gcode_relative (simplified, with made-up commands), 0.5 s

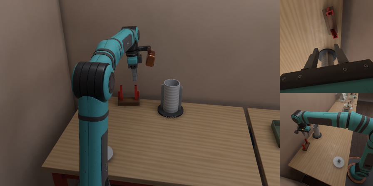R 753 85 194, 3 -10 -100, 96 29 0, 45. Camera -493 -373 883, 81 28 -51, 32 -95 -1

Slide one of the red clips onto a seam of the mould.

G91 G1 X3.7 Y64.1 Z-36.6 A-2.2 B-0.4 C2.2 S44.7
